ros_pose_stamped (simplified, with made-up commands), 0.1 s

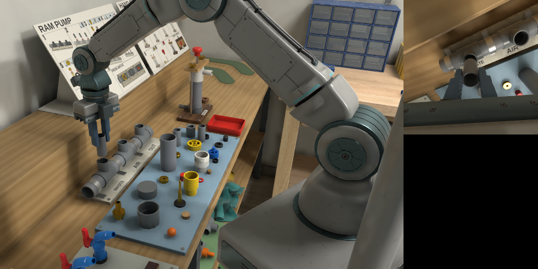R 630 231 935, 0 0 -100, 23 -97 0, 25. Base. Camera -204 589 1433, 67 -57 -48, -64 -77 4
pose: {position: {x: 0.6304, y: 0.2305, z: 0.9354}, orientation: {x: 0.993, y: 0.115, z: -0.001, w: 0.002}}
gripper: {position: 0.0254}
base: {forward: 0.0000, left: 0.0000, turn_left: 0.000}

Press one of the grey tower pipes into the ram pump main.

pose: {position: {x: 0.6304, y: 0.2307, z: 0.9283}, orientation: {x: 0.993, y: 0.114, z: -0.001, w: 0.002}}
gripper: {position: 0.0002}
